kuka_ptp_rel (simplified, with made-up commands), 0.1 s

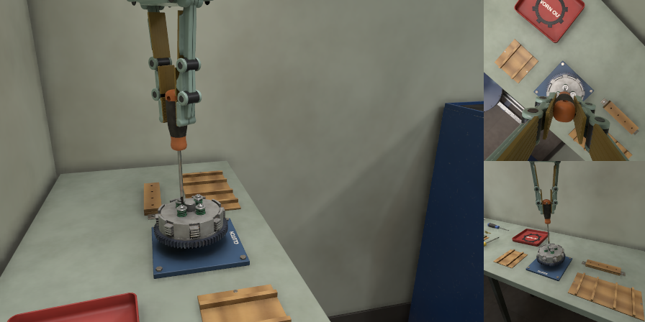R joints -1 32 99 0 49 -74, 798 10 275, 0 0 -100, 97 -26 0, 31. Torso joints 153. Base. Camera 429 524 395, 42 -85 -32, -90 -44 0

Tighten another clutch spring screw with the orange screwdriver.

PTP_REL {A1 0.05, A2 -0.04, A3 0.03, A4 0.03, A5 0.03, A6 -9.03}
GRIP(21.3)
